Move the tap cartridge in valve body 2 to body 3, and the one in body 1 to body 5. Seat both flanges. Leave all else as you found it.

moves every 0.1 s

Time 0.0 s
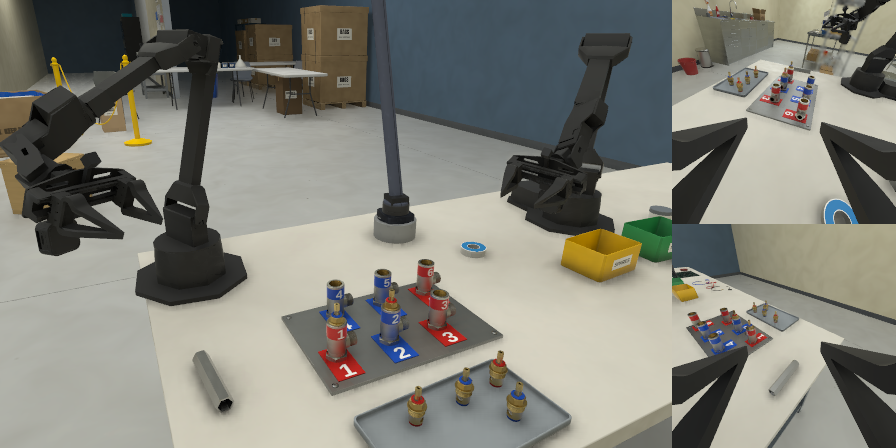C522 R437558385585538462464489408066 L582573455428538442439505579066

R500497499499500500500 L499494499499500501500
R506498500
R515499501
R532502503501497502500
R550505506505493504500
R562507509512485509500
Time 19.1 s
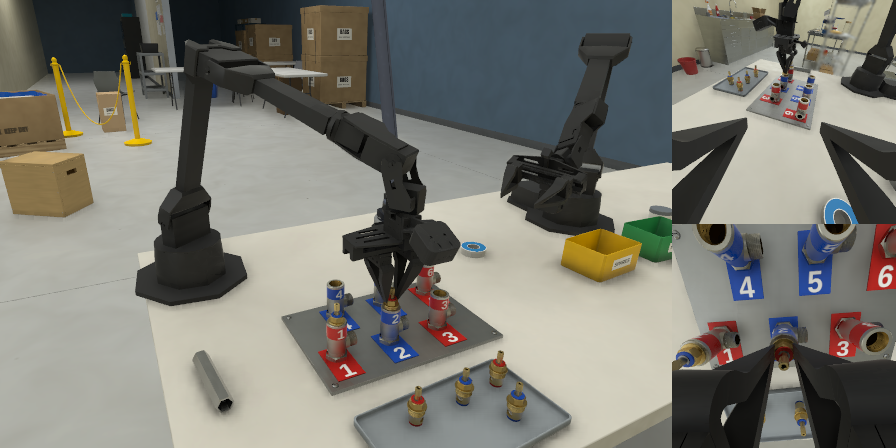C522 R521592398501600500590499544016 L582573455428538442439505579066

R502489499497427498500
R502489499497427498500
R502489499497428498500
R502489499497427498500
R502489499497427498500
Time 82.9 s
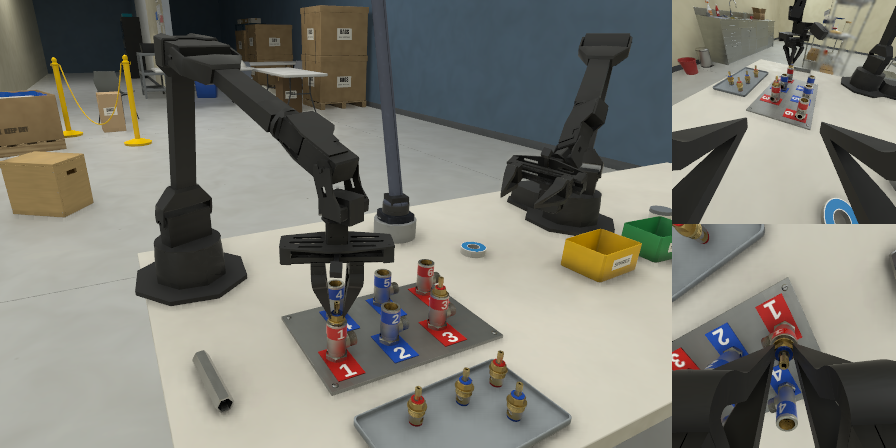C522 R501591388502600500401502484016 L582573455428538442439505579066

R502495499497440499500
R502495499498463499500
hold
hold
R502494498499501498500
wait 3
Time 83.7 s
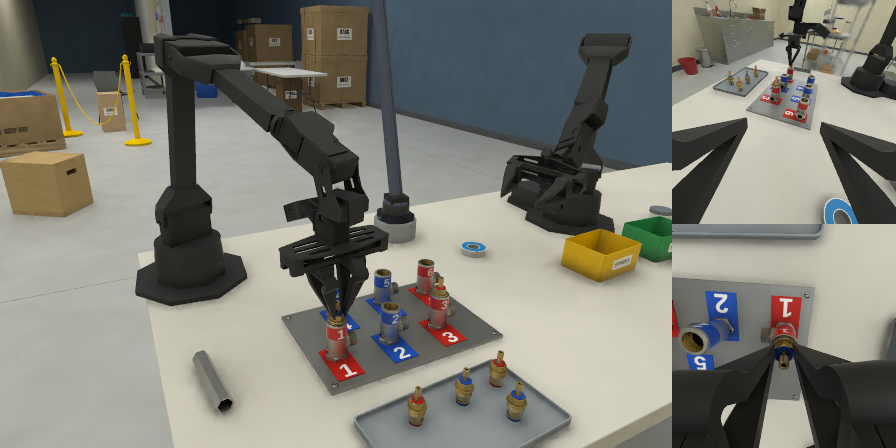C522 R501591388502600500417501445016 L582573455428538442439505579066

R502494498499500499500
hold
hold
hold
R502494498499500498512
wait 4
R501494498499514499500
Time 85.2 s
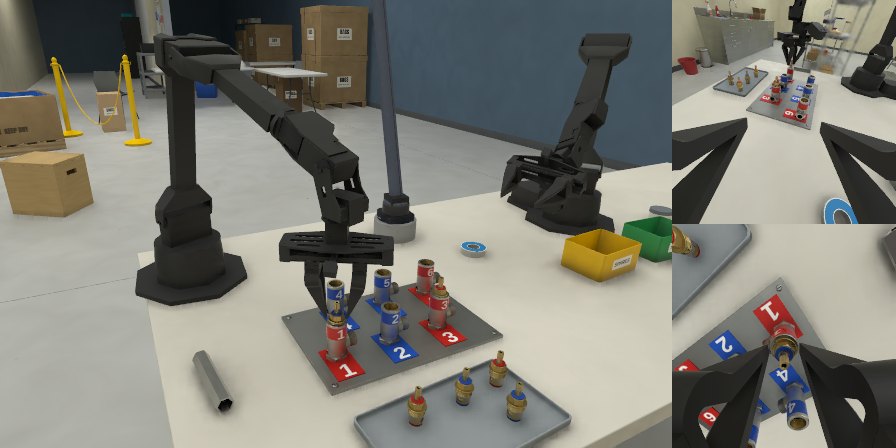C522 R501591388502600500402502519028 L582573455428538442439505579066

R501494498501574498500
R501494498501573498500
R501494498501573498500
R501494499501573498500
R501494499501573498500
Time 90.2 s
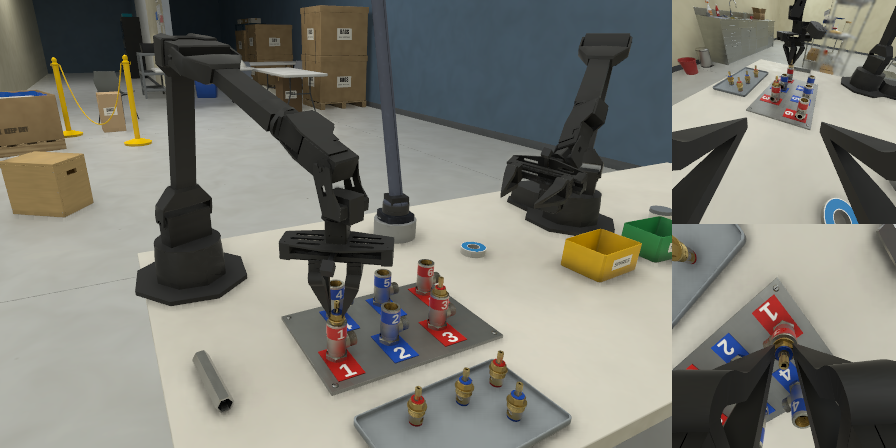C522 R501591388502600500400502503016 L582573455428538442439505579066

R502496498497428499500
R502496498497442499500
R502496498498466499500
hold
R502496498499496499500
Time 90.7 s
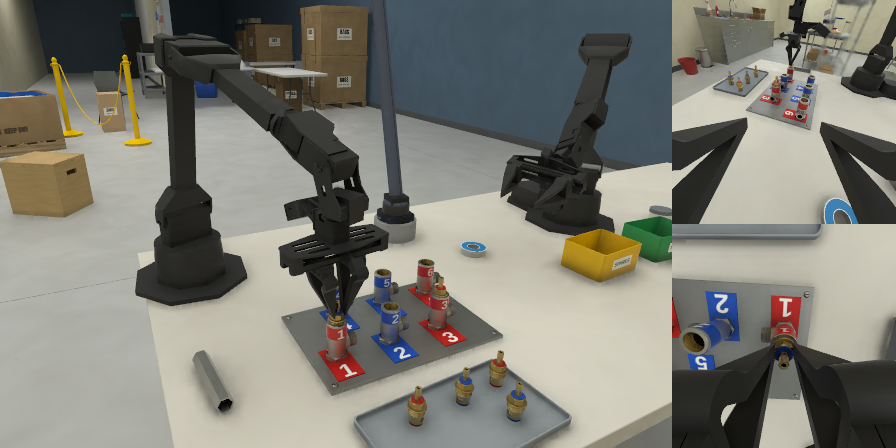C522 R501591388502600500416501445016 L582573455428538442439505579066

hold
R502494498499500499500
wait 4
R502494498499501498512
hold
hold
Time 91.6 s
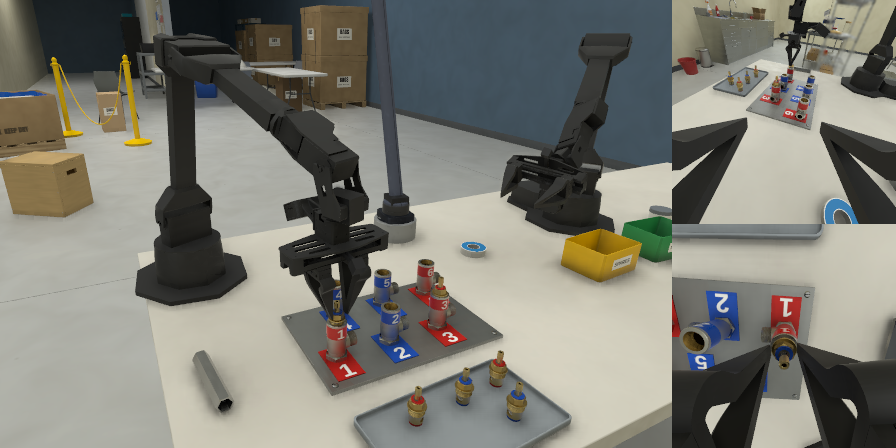C522 R501591388502600500417502445027 L582573455428538442439505579066

hold
R502495498499511499500
R501495498499533499500
R501496498500555499500
R502496498500568498500
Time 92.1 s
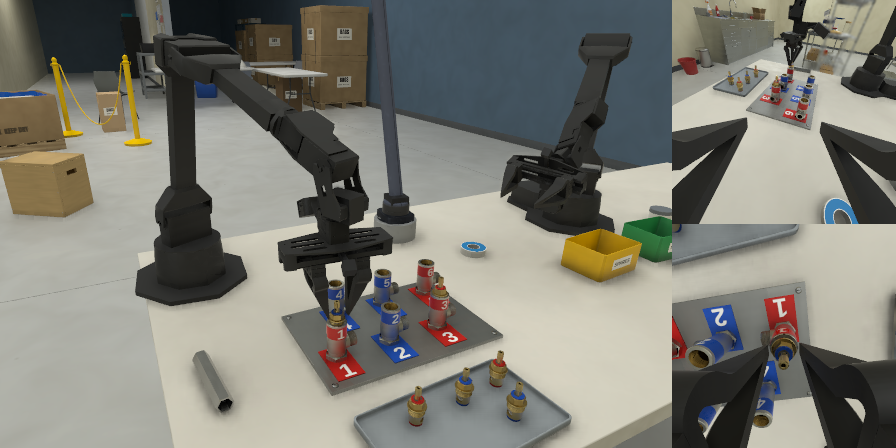C522 R501591388502600500404502473028 L582573455428538442439505579066

R502496499501572498500
R502496499501572498500
R502496499501572498500
R502496499501573498500
R502496499501573498500
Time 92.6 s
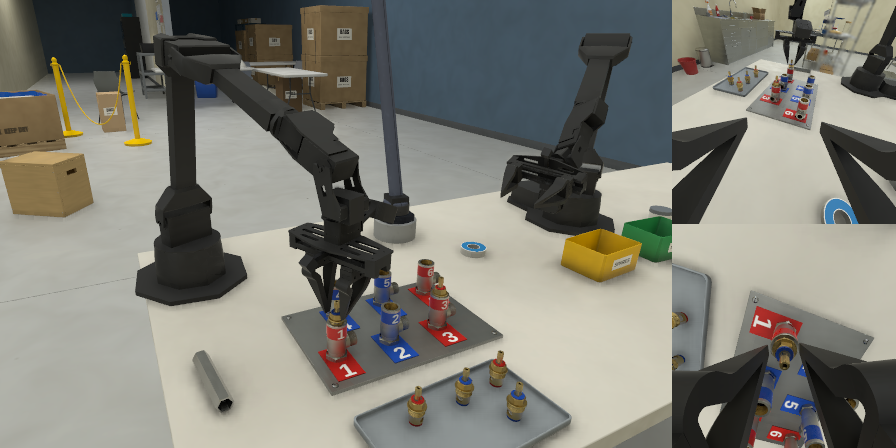C522 R501591388502600499431502572028 L582573455428538442439505579066

R502496499501573498500
R502496499501573498500
R502496499501573498500
R502496499501573498500
R501496499501572498500
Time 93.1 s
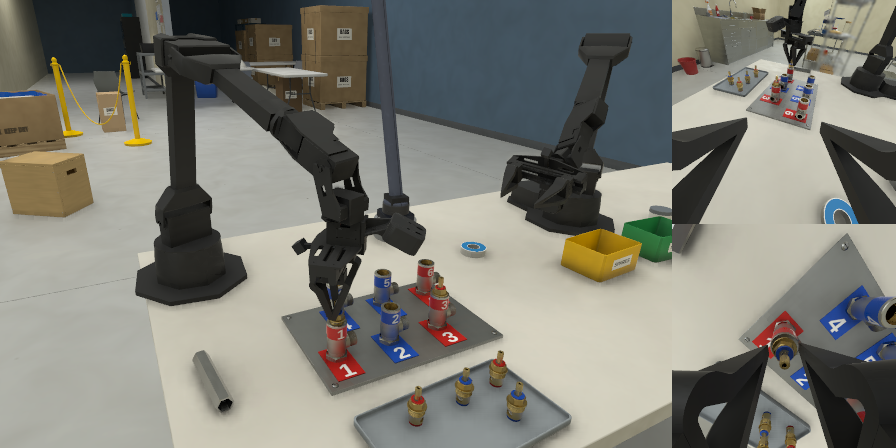C522 R501591388502600499532500595028 L582573455428538442439505579066

R501496499501573498500
R501496499501573498500
R501496499501573498500
R502496499501573498500
R502496499501573498500
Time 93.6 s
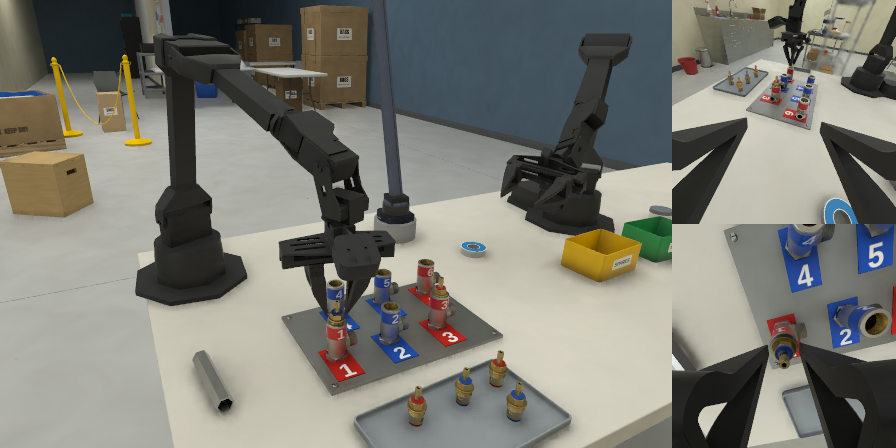C522 R501591388502600499599498515028 L582573455428538442439505579066

R502496499501573498500
R502496499501573498500
R502496499501573498500
R502496499501572498500
R502496498501572498500
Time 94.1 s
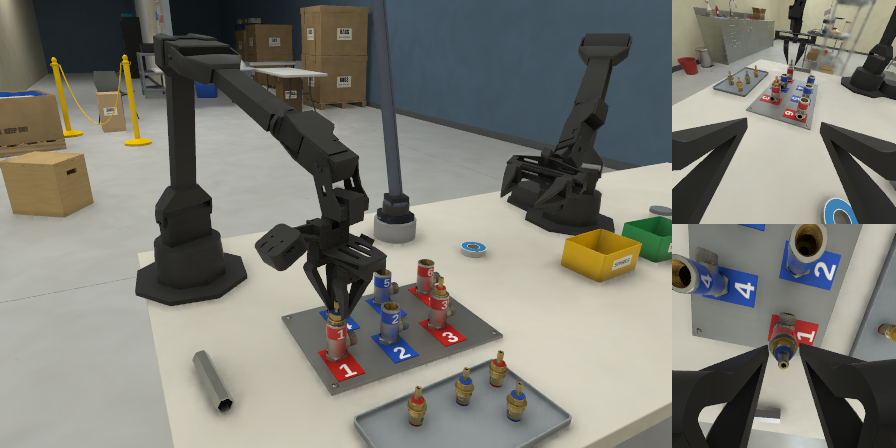C522 R501591388505600499558496419028 L582573455428538442439505579066

R502496498501562498500
R502496498500539498500
hold
R501496498499505499500
hold
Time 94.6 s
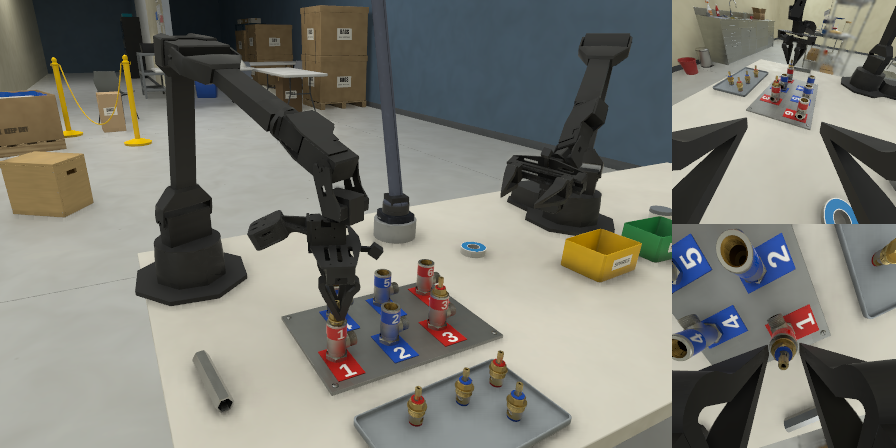C522 R501591388502600499508499400028 L582573455428538442439505579066

hold
R501496498499501499472
hold
hold
hold
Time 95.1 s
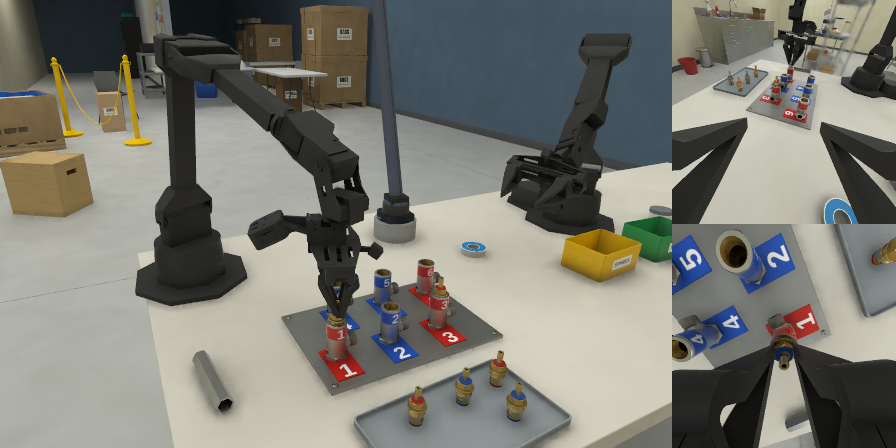C522 R501591388502600500507499400016 L582573455428538442439505579066

R501496498499489499500
R501496498498467499500
R501496498498444499500
R501496498497432500500
R501496498497428500500
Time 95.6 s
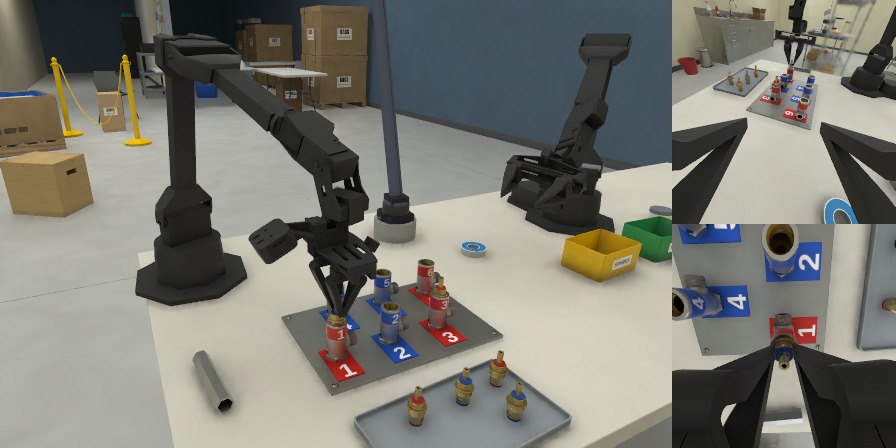C522 R501591388502600500556499417016 L582573455428538442439505579066

R501496498497427500500
R501496498497426500500
R502495498497427500500
R502495498497427500500
R502495497497427499500
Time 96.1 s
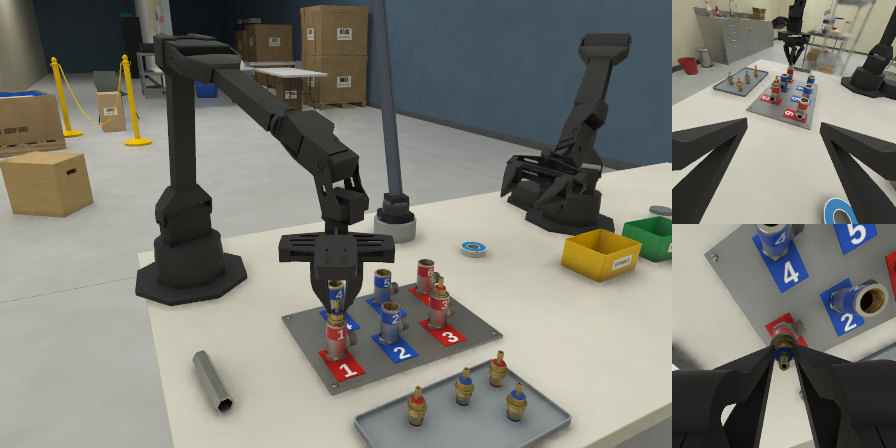C522 R501591388502600500600498500016 L582573455428538442439505579066

R502495497497426499500
R502495498497427499500
R502495498497427499500
R501495498497428499500
R502495498497427500500
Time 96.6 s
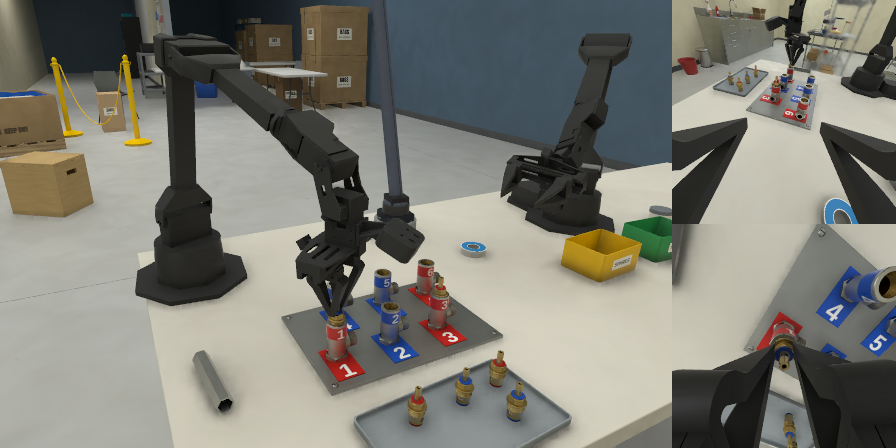C522 R501591388502600500535500594016 L582573455428538442439505579066

R502495498497427500500
R502495498497427500500
R502496499497427500500
R502496499498427499500
R502496499498426499500
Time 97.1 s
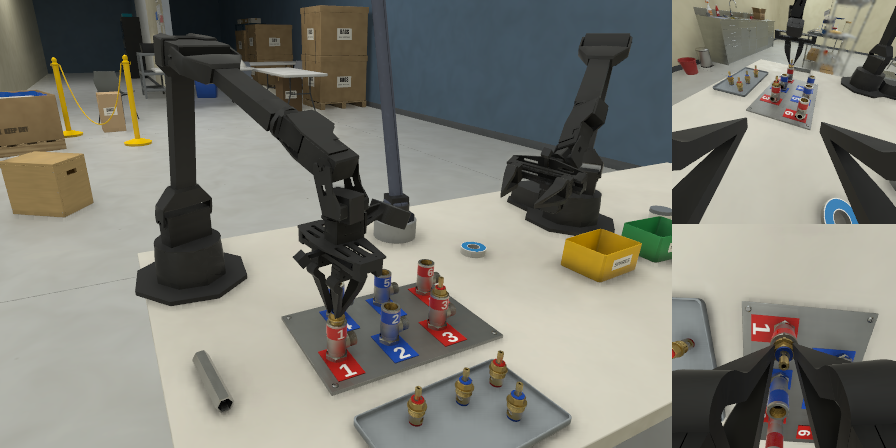C522 R501591388502600500443501582016 L582573455428538442439505579066

R502496499498426499500
R502496499498427500500
R502496499497428500500
R502496499497427500500
R502496499498438500500
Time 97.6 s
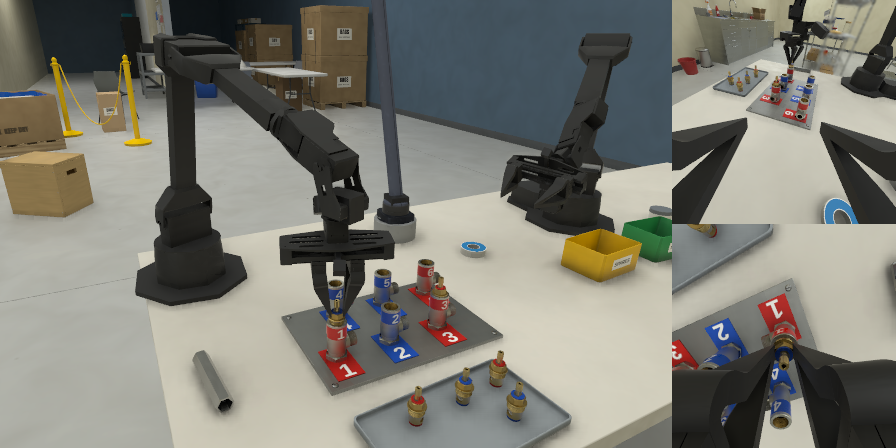C522 R501591388502600500403502476016 L582573455428538442439505579066

R502496499498460499500
R502496499499482499500
hold
hold
R502494498499501498500
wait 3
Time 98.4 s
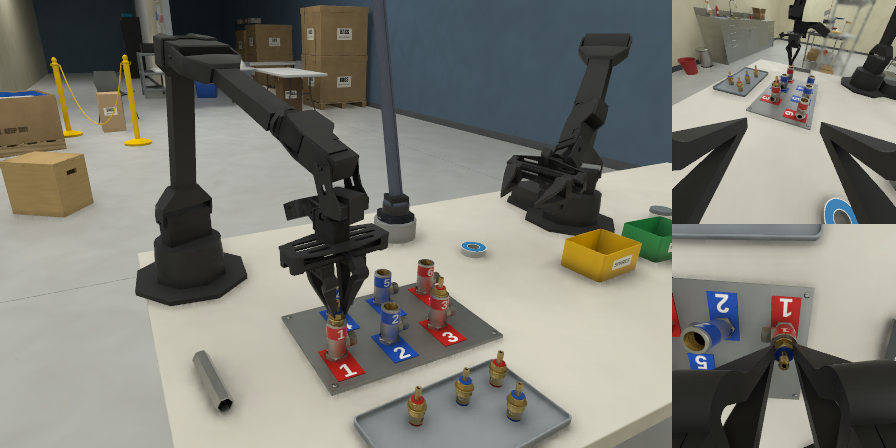C522 R501591388502600500417501444016 L582573455428538442439505579066

R502494498499500499500
hold
hold
hold
R502494498499500498512
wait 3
R502494498499504499500
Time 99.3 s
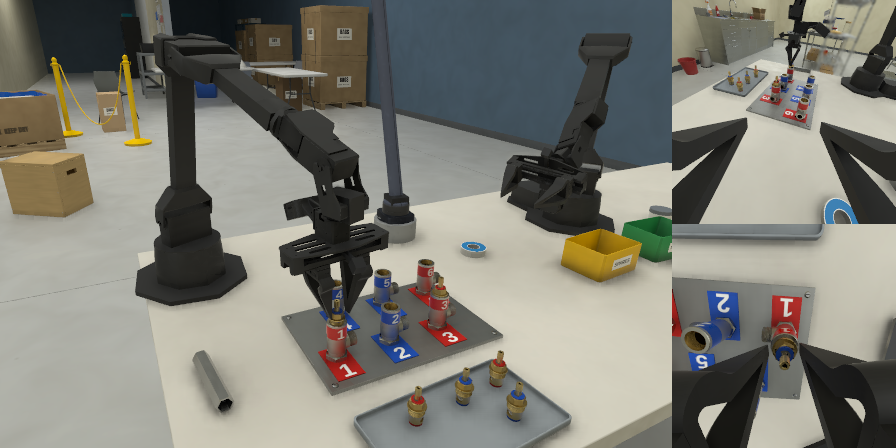C522 R501591388502600500417502444028 L582573455428538442439505579066

R501495498500524499500
R501495498500547499500
R501496498501565499500
R501496498501571499500
R501496498501573499500
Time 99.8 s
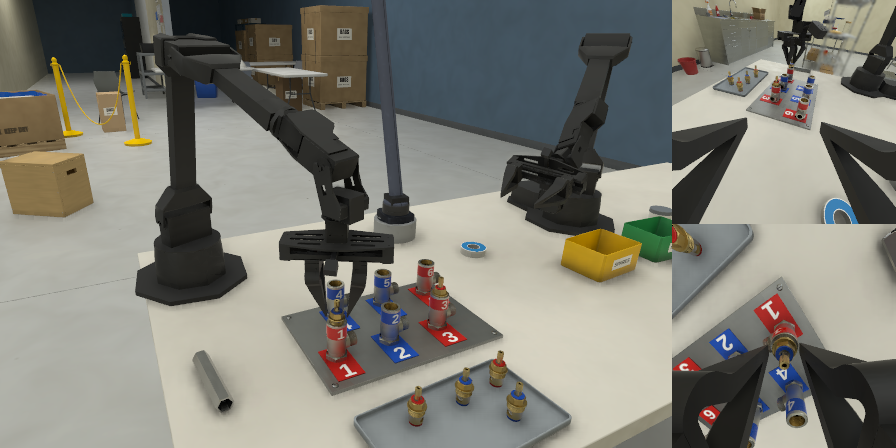C522 R501591388502600500402502517028 L582573455428538442439505579066

R501496498501573499500
R501496498501573499500
R501496498501573499500
R501496498501573499500
R501496498501573499500
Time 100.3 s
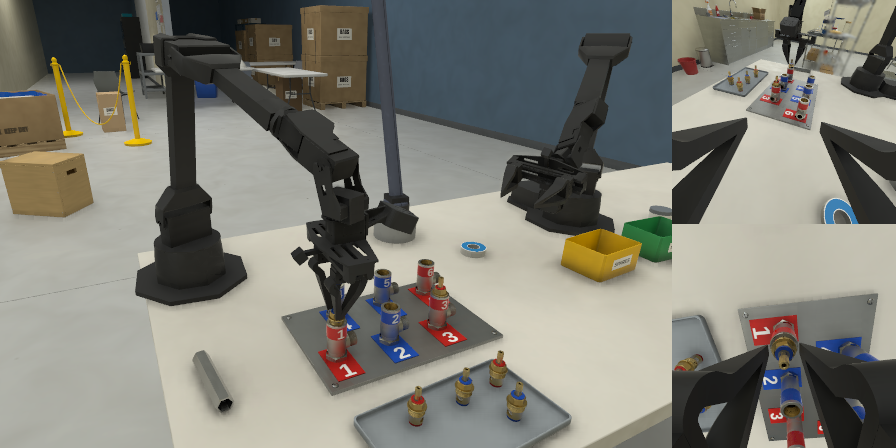C522 R501591388502600500460501592028 L582573455428538442439505579066

R501495498501573499500
R501495498501572499500
R501495498501572499500
R501495497501573499500
R502495497501573499500
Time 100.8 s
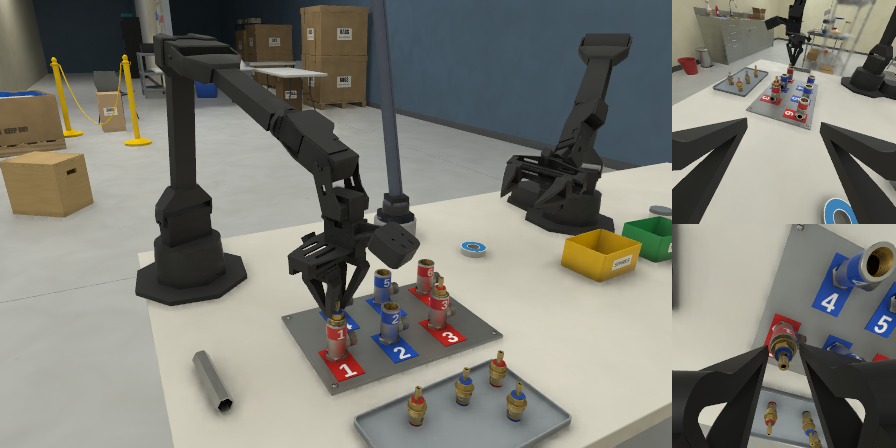C522 R501591388502600500571499571028 L582573455428538442439505579066

R502495497501573499500
R502495497500573499500
R502495497500573498500
R502495497500573498500
R502495498500573498500
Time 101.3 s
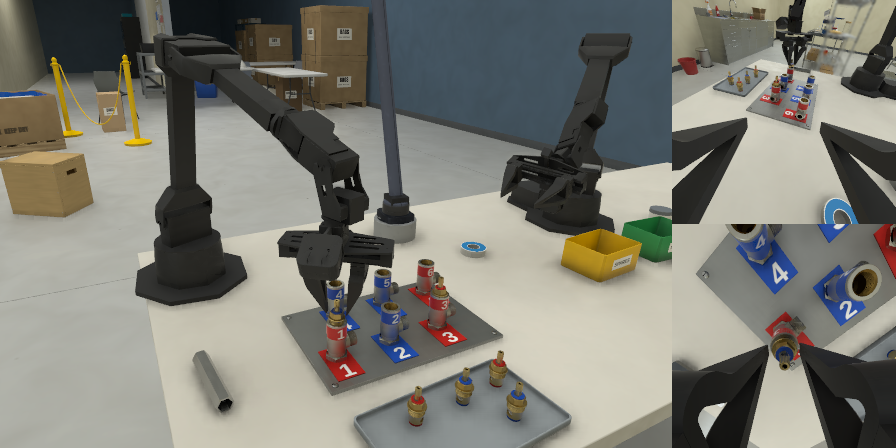C522 R501591388502600500595498470028 L582573455428538442439505579066

R502495498500573498500
R502495498501573498500
R502495498501573498500
R502495498500569498500
R502495498500549499500
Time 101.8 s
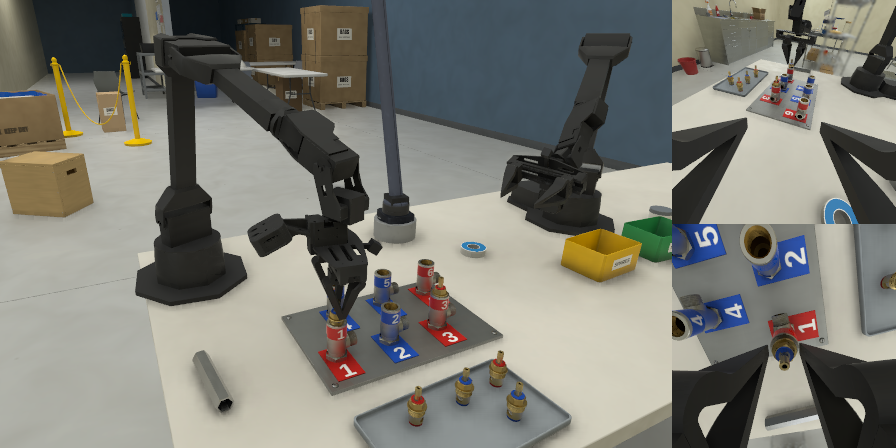C522 R501591388502600500520500402028 L582573455428538442439505579066

hold
R502495498499508499500
hold
hold
R502495498499500499472
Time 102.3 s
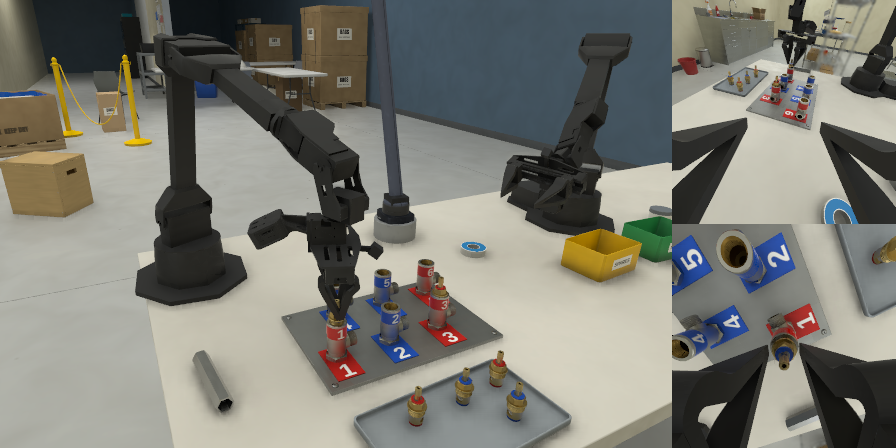C522 R501591388502600500507500400028 L582573455428538442439505579066

hold
hold
hold
R502495498499496499500
R502495498498477499500
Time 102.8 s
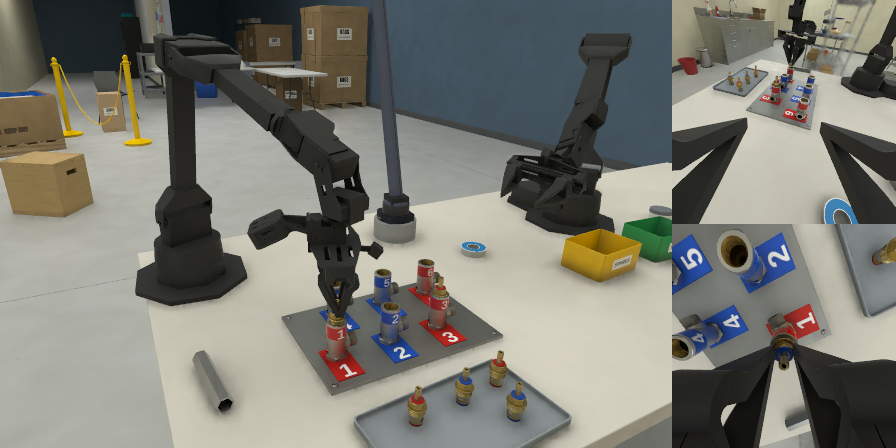C522 R501591388502600500509500400016 L582573455428538442439505579066

R501495498498454499500
R502495498497436499500
R502494498497430499500
R502494498497429499500
R502494498497429499500
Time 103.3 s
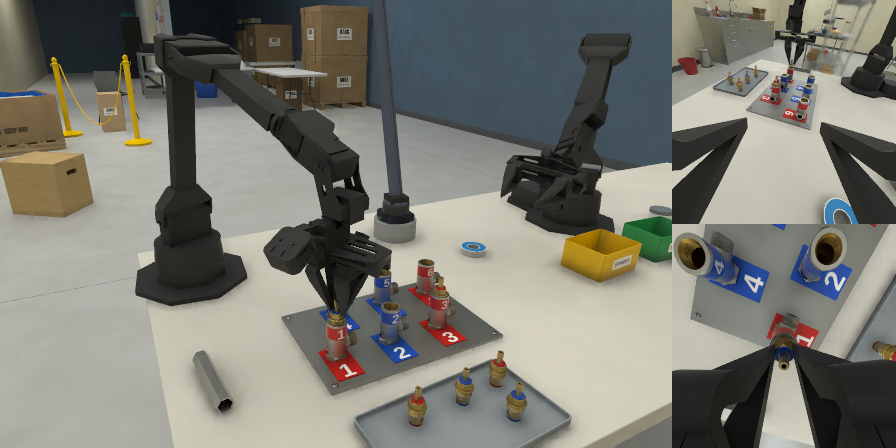C522 R501591388502600500586498448016 L582573455428538442439505579066

R502494498497429499500
R502494498497429499500
R502494498497430499500
R502494498497430499500
R502494498497429499500
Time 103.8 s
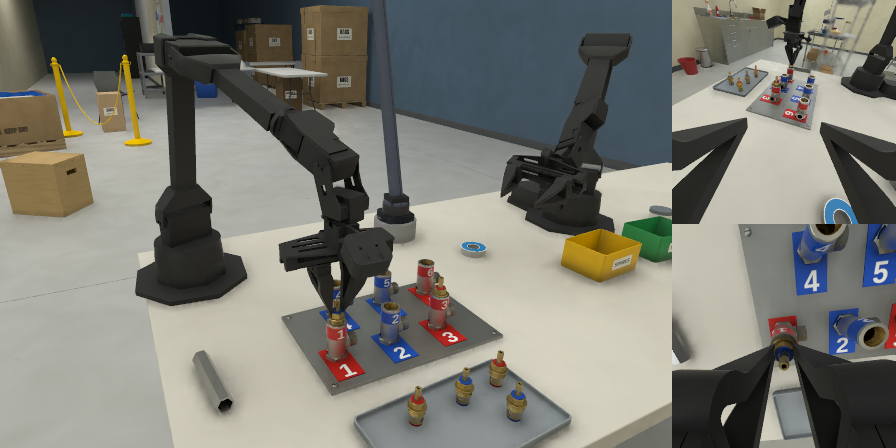C522 R501591388502600500587498549016 L582573455428538442439505579066

R502494498497429499500
R502494498497429499500
R502494498497429499500
R502494498497429499500
R501494498497429499500
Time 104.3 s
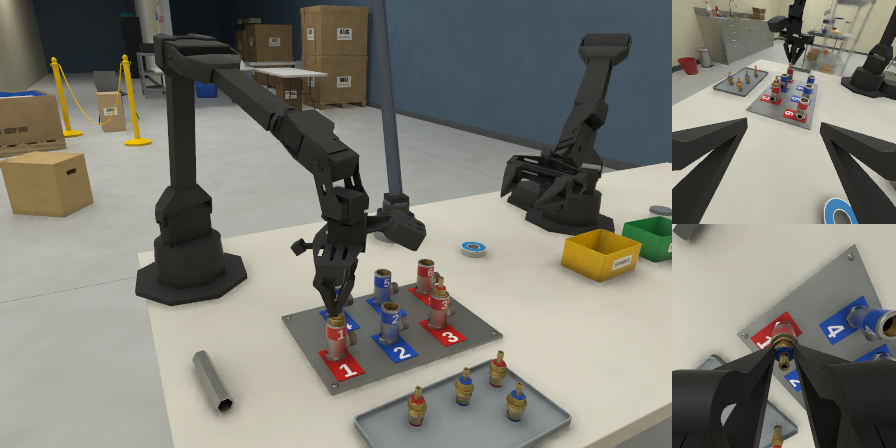C522 R501591388502600500500500600016 L582573455428538442439505579066

R501493498497429500500
R501493498497429500500
R501494498497429500500
R501494499497429499500
R501493499497429499500
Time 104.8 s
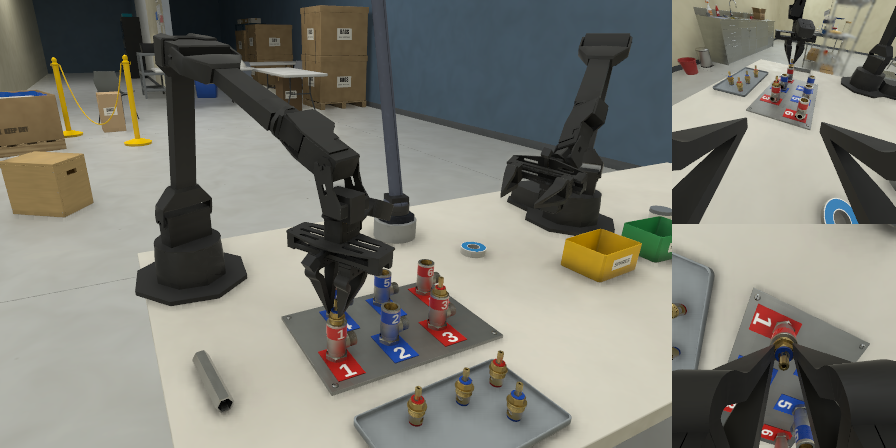C522 R501591388502600500413501549016 L582573455428538442439505579066

R501493499498432499500
R501493499498443499500
R501493499498458499500
R501493499498476499500
hold
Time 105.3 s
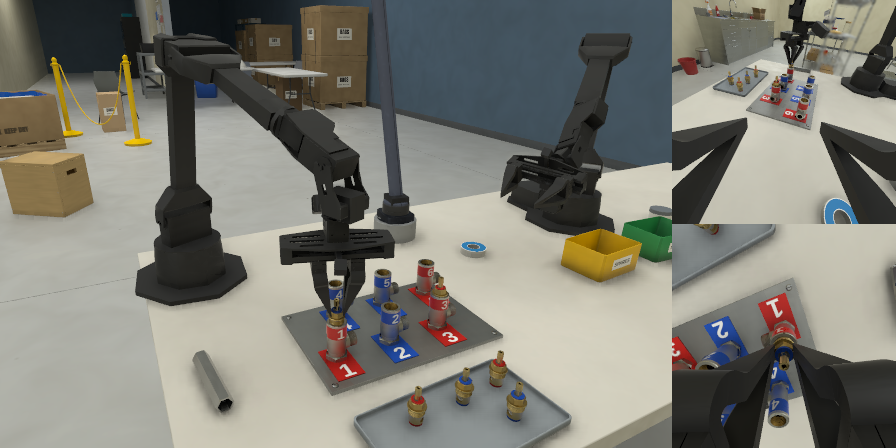C522 R501591388501600500401501483016 L582573455428538442439505579066

hold
R501486498
R502477499
R503462502
R506452508498498498500
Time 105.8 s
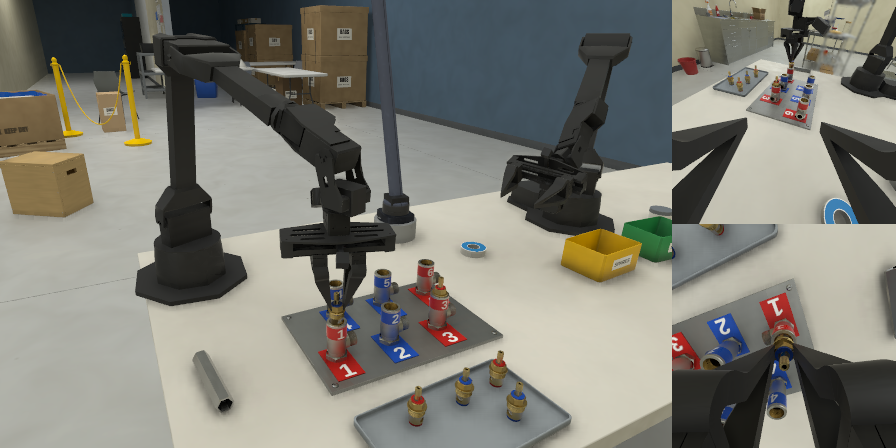C522 R500587388500600501402500482016 L582573455428538442439505579066

R513455521498491498500
R521465533498482497500
R527477543498470497500
R529484546497461497500
R529488548497456497500
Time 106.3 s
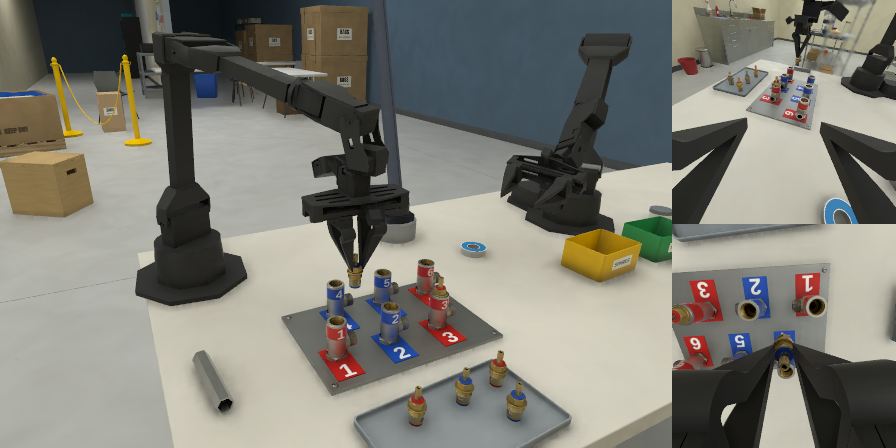C522 R508579402500600500414501449016 L582573455428538442439505579066

R527491548498455498500
R527493548498458497500
R527495547498464497500
R524498541498476497500
R519502532
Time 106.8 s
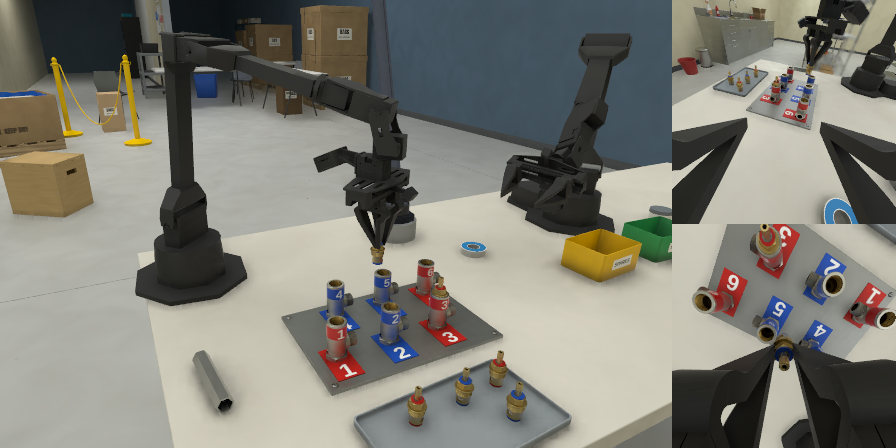C522 R518579421501600500450500414016 L582573455428538442439505579066

R513506519
R508509508
R504509502
R502507500
R502504500
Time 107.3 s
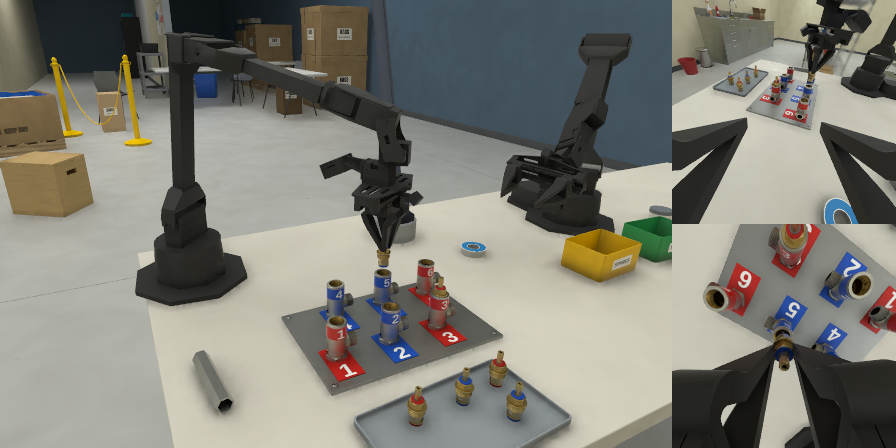C522 R520583425502600499451500413016 L582573455428538442439505579066

hold
hold
hold
R503499501500500501500
R505500501501500502500
R506500501
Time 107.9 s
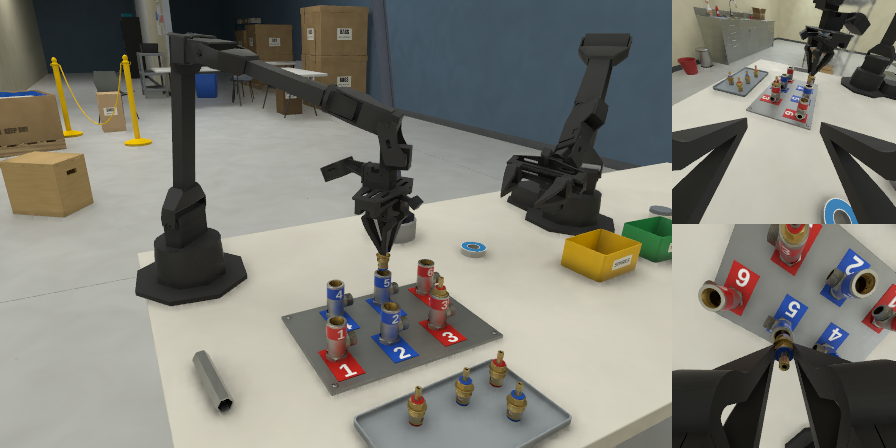C522 R520585425500600500451500413016 L582573455428538442439505579066

R506497501
R505496501
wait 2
R502496501500500499500
R500497502
R499500502
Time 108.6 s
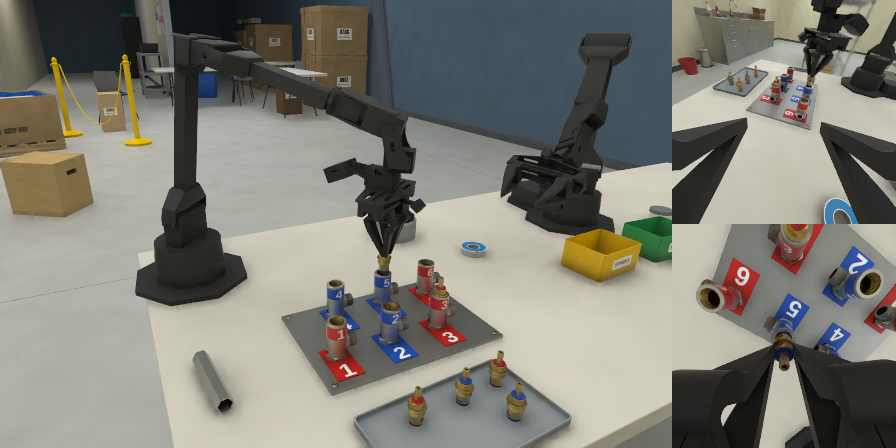C522 R521585425498600501451500413016 L582573455428538442439505579066

R499504502
R501505501
R502506501
hold
hold
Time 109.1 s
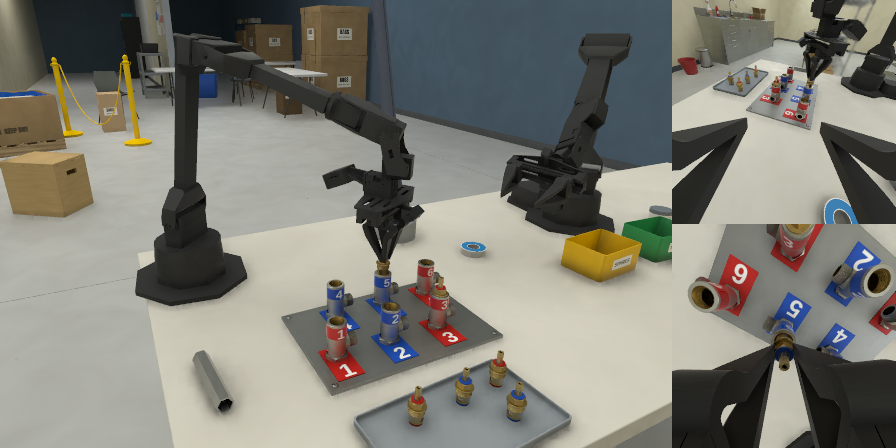C522 R520588425499600500451500413016 L582573455428538442439505579066

hold
hold
R501502501
R501506501
R501507501
R502506501499504499500
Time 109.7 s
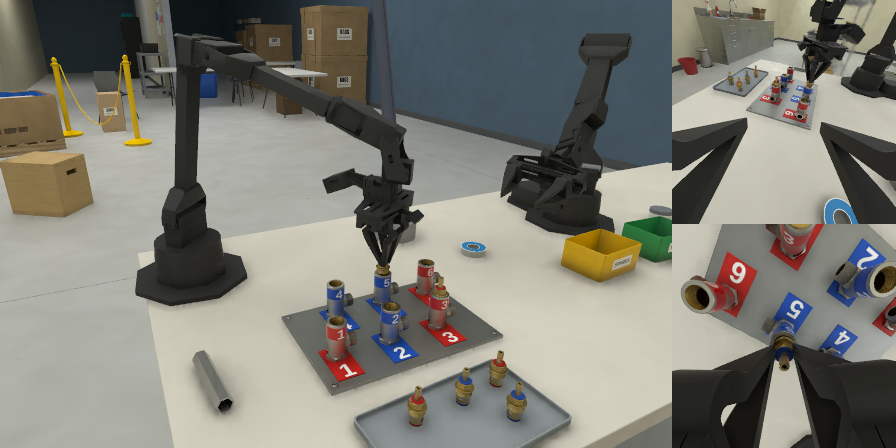C522 R520590425499600500451500413016 L582573455428538442439505579066

R502503501499523499500
R501501501499545499500
R501500501500561499500
R501500501500567499500
R501500501500569499500
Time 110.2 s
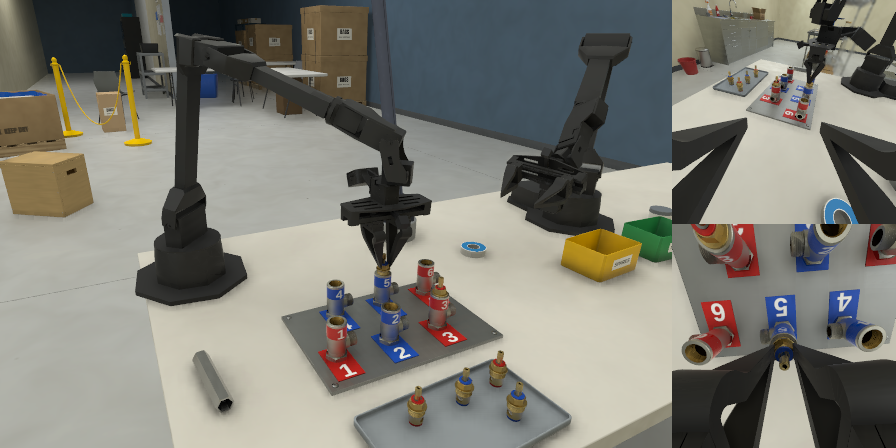C522 R521591425499600500406499467016 L582573455428538442439505579066

R501500501500570499500
R501499501500570499500
R501499501500570499500
R501499501500569499500
R501498501500569499500
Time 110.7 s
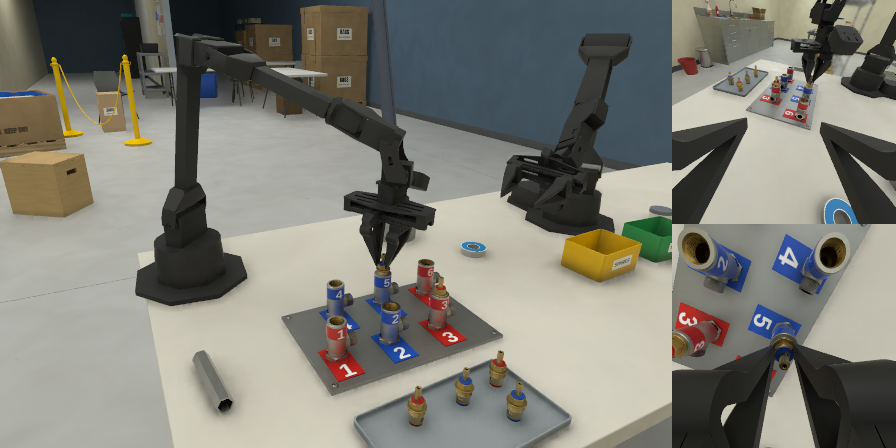C522 R521591425499600500423499564016 L582573455428538442439505579066

R501498501500570499500
R501498501500570499500
R501498501500570499500
R501497501500569499500
R501497501500569498500
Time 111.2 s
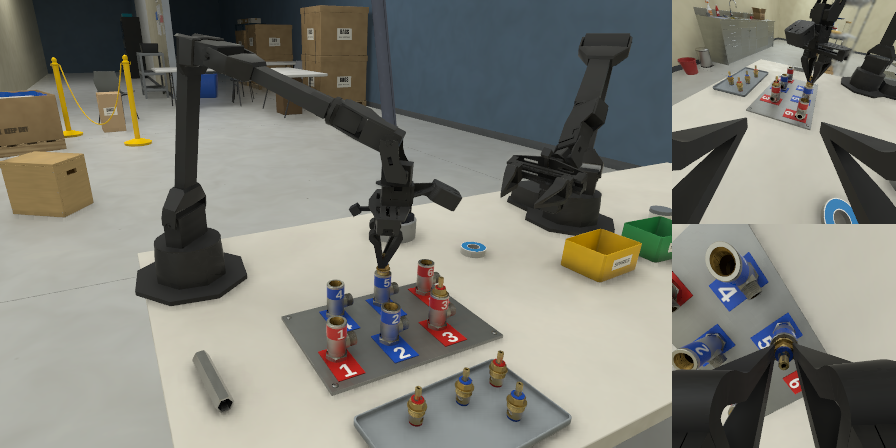C522 R521591425500600500517500599016 L582573455428538442439505579066

R501497501500569498500
R501496501501570498500
R501496501501570498500
R501496501501569499500
R501496501500569499500
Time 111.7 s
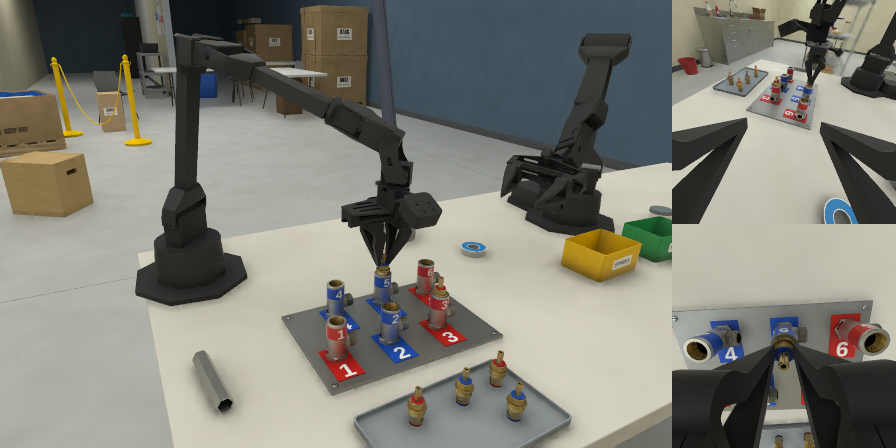C522 R521591425500600501589500545016 L582573455428538442439505579066

R501495501500569499500
R501495501500570499500
R501495501500569498500
R501494501501569498500
R501494501501569498500
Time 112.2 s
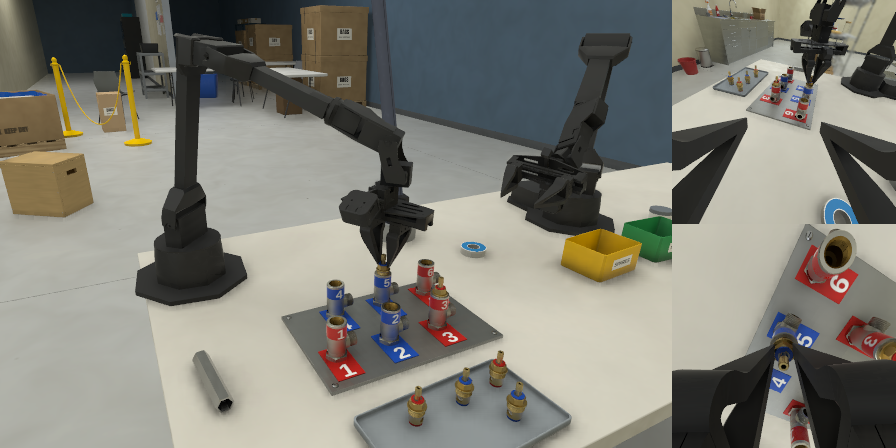C522 R520591425500600500584500446016 L582573455428538442439505579066

R501494500501569498500
R501494500501569498500
R501493500500566498500
R501493500500547498500
hold
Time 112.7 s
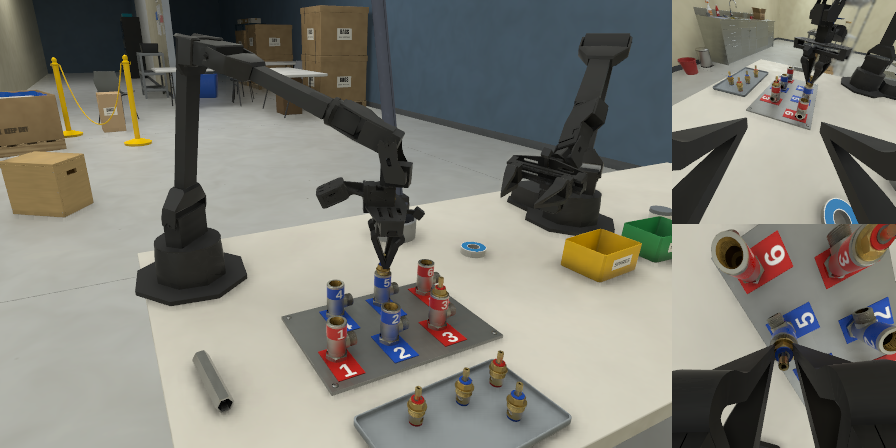C522 R520591425500600501500501400016 L582573455428538442439505579066

hold
hold
R503494499499499498500
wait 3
R503494499499500498512
hold
hold
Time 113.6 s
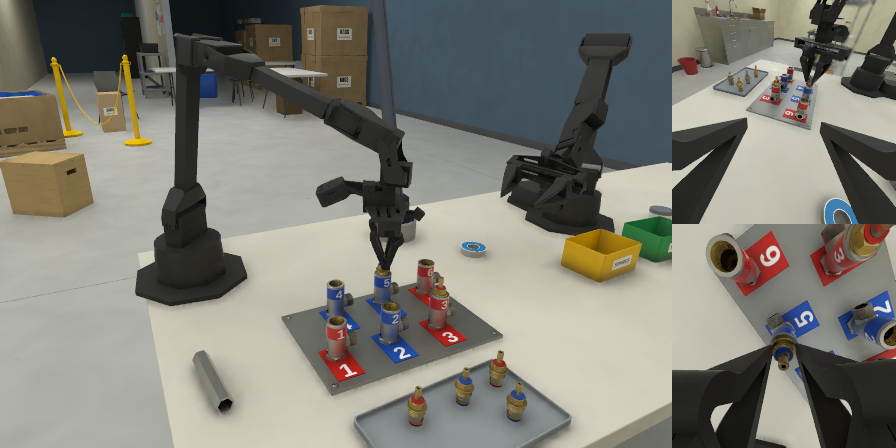C522 R520591425500600501498501400025 L582573455428538442439505579066

hold
R502494500500492498500
R502494501499470498500
R502494501499447498500
R501494501499433498500
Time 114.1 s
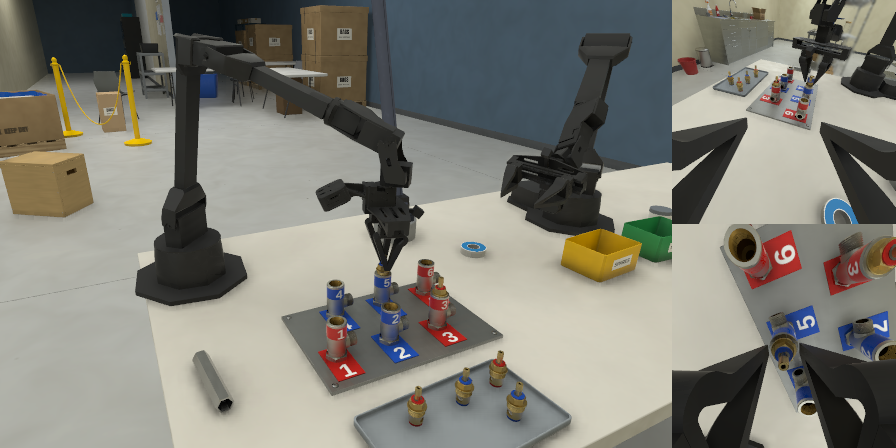C522 R520591425500600501526501403028 L582573455428538442439505579066

R501494501499428498500
R501494501499427498500
R501493501499427498500
R501493501499427498500
R502493501499427498500
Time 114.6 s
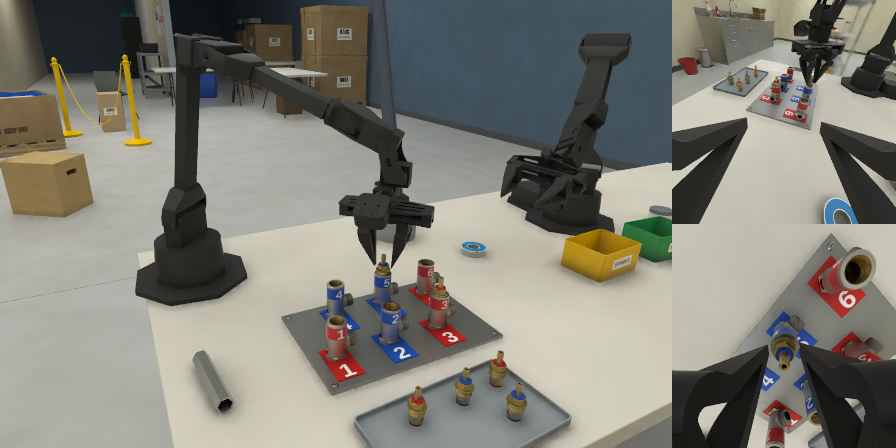C522 R520591425500600501597500478028 L582573455428538442439505579066

R502493500499427497500
R502493500499427497500
R502493500499427497500
R502493500498428497500
R502493500498428497500
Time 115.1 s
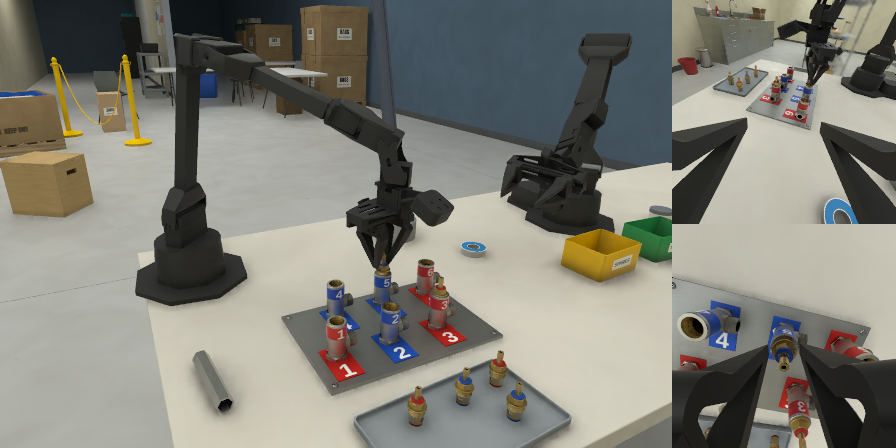C522 R520591425500600501565499576028 L582573455428538442439505579066

R502493500498427497500
R502493500498427497500
R502493500498427497500
R502492500498427497500
R502492500498426497500
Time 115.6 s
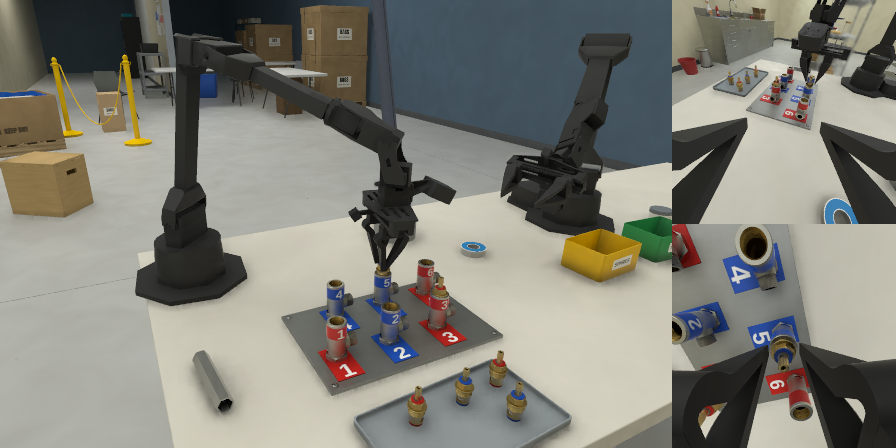C522 R520591425500600501473499596028 L582573455428538442439505579066

R503492500499426497500
R503492501499427497500
R502492501499427497500
R502492500498427497500
R503492500498427497500
